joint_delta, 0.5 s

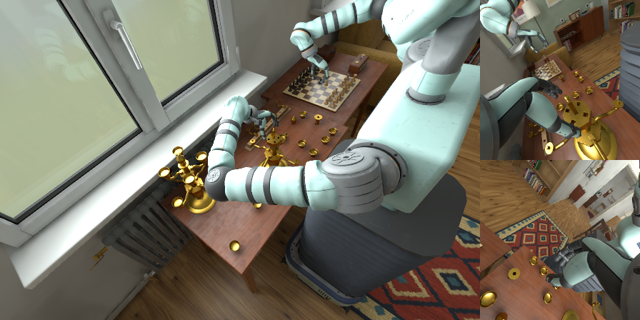R joints 87 72 -95 90 -104 125 -13, 409 -345 283, 0 0 -100, -100 0 0, 26, tips 13 20 105, 20 59 105, 6 59 105. L joints 64 39 -59 93 126 -78 -3, 414 13 257, -33 -5 -94, -6 100 -3, 70, tips 12 2 105, 20 -80 105, 5 -80 105. Torso joints 319. Base. Camera 37 536 909, 46 -41 -79, -76 -64 -11

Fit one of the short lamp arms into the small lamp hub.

R500500500501500500501501t500500500i500500500m500500500 L496555515534467537548501t500501500i500500500m500500500 B500500500
